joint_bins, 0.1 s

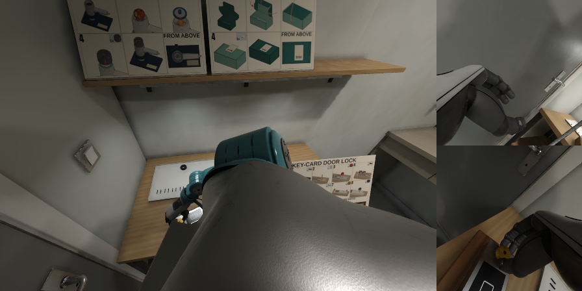R joints -29 52 -9 117 48 -36 -15, 267 -297 911, 0 0 -100, 80 60 0, 16, tips 13 30 124, 24 62 125, 6 60 124. L joints -40 -5 43 86 115 -83 -42, 117 266 950, 34 -92 -18, -94 -35 -1, 38, tips 15 -20 124, 21 -74 125, 4 -74 125. Torso joints 491. Base. Head -76 40. Camera 43 -84 1557, 19 -74 -65, -97 -25 0

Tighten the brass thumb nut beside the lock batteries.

126 104 131 135 85 112 170 4 128 128 128 128 128 128 128 128 128 128 128 128 128 128 128 127 103 128 128 128 128 128 128 128 128 128 129 128 128 128 128 128
